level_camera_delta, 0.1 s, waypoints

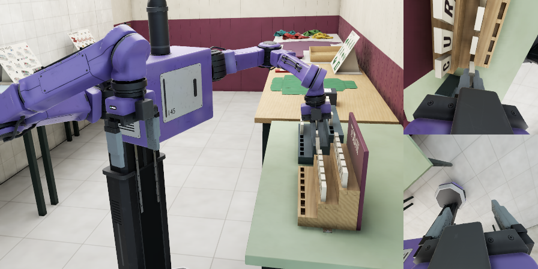R -148 318 785, 0 100 0, -58 0 -81, 94. L 374 507 1307, 9 99 -7, -97 11 21, 11. Base. Camera 648, -1 34 94, 100 4 0

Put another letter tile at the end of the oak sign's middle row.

R500500500 L500506487499500500489 B500500500
